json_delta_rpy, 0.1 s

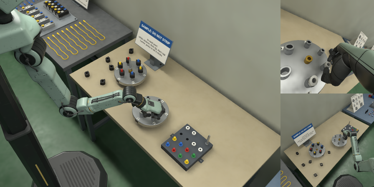R 572 -262 958, 3 -3 -100, 89 -46 4, 14, tips 22 33 129, 23 80 131, 8 52 83, -13 50 73. Base. Camera -11 -1095 2328, 33 56 -75, 86 -51 0

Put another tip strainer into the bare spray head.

{"arm": {"position": {"x": 0.3, "y": -1.3, "z": 5.3}, "grip": 0.14, "middle": {"middle_x": 0.0, "middle_y": 0.5, "middle_z": 1.4}, "ring": {"ring_x": 0.0, "ring_y": 0.2, "ring_z": 1.1}}}
